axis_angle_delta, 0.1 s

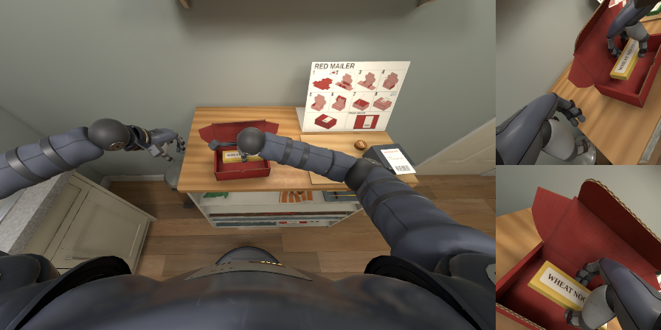R 510 17 969, 0 0 -100, 100 10 0, 43, tips 15 17 124, 24 75 126, 6 75 125, -11 43 56, -22 42 51. L 471 256 1022, 0 0 -100, -91 42 0, 26, tips 15 -26 125, 24 -67 125, 6 -68 125, -10 -40 66, -22 -39 60. Base. Head 0 57. Camera 120 2 1495, 54 0 -84, 0 -100 0

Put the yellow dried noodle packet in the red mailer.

right position: 0.3 0.6 -3.0; rotation: 0.95 -0.32 0.06 0.3; gripper: 2.9; thumb: 0.1 1.1 -0.2; index: -0.1 -0.7 -0.1; middle: 0.0 -0.6 -0.1; ring: 0.0 0.0 0.0; little: 0.1 -0.1 0.0
left position: 0.0 -0.1 0.0; thumb: -0.1 0.0 0.0; index: 0.0 0.0 0.0; middle: 0.0 0.1 0.0; ring: 0.0 0.0 0.0; little: 0.0 0.0 0.0
base: 0.0 0.0 0.0
